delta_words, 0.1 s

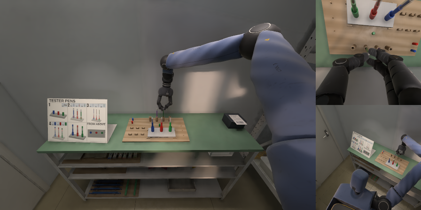R 44 499 751, -10 99 -9, -100 -10 0, 0, tips 0 -9 175, 15 9 178, -15 5 176. Head -13 32. Camera 1500, 0 53 85, 100 0 0

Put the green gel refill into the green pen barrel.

R right 3 up 30 near 7t500505498i500493497m500499500
